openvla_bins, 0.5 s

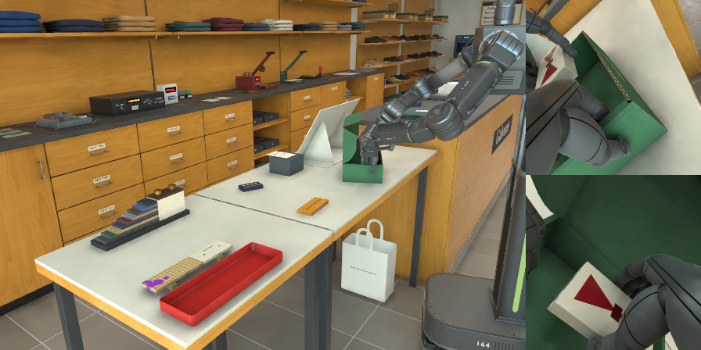R 450 -106 1813, 0 95 31, -97 -7 22, 52, tips 11 6 104, 18 71 105, 3 71 105, -11 71 102, -23 75 92. L 447 -12 1714, 4 94 33, -25 33 -91, 4, tips 13 -28 105, 16 -45 106, 3 -46 105, -10 -46 102, -25 -46 92. Base. Camera 1372, -3 -95 -31

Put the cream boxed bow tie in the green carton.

119 171 140 127 117 125 118 129 128 128 128 128 128 128 128 128 128 128 128 128 128 128 128 128 128 128 128 128 0 128 128 128 128 128 128 128 128 128 128 128 128 129 129 128 128 128 128
